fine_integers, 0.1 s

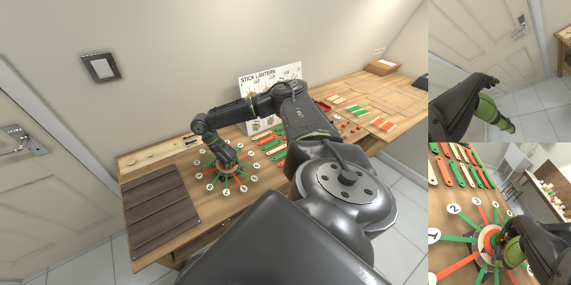R 343 -352 33, -1 0 -100, -93 -37 1, 12, tips 18 27 107, 18 66 108, 6 43 74, -10 40 66, -21 39 59. L 324 494 344, 0 0 -100, -100 0 0, 96, tips 15 12 123, 21 -106 124, 4 -106 125, -13 -107 122, -28 -104 102. Base. Head -41 48. Camera 81 -50 606, 50 -44 -74, -66 -75 0
34270,-35150,3286,25916,-17606,-116,1228,1759,2734,10651,1775,6612,10838,625,4313,7384,-1006,4002,6581,-2142,3889,5926,32439,49376,34391,22190,-22207,2,9600,1503,1198,12309,2112,-10565,12424,397,-10618,12530,-1256,-10691,12154,-2815,-10437,10222,0,0,0,-7167,8366

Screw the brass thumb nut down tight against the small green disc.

34299,-35148,3220,24085,-20166,-117,1156,1659,2634,10551,1775,6412,10638,627,4329,7345,-1011,4009,6598,-2108,3904,5875,32456,49364,34377,22185,-22200,-2,9600,1502,1196,12309,2112,-10564,12424,397,-10618,12530,-1257,-10692,12154,-2816,-10437,10222,1,1,-2,-7163,8366
